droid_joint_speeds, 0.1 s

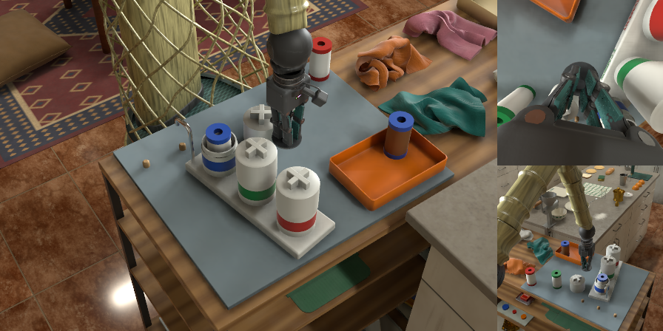R joints 121 13 -14 103 17 -18 -25, 677 -444 913, 0 0 -100, -16 -99 0, 13. Torso joints 816. Camera 1243 -1318 1940, -41 53 -74, 81 59 -2

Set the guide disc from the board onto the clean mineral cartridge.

[0.39, 0.14, -0.19, 0.43, -0.12, 0.09, -0.14, 0.94, 0.000]
